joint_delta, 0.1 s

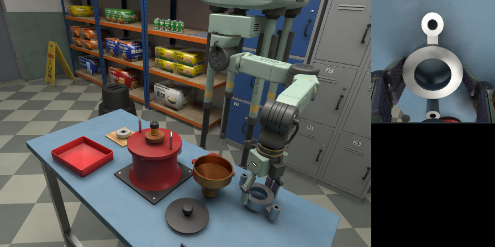R joints -84 90 91 82 90 89 118, 656 401 35, 0 0 -100, 90 -44 0, 82. Torso joints 606. Camera 1177 531 512, -70 -54 -47, -63 78 5

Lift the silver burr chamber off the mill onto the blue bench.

R501490509499508490505513
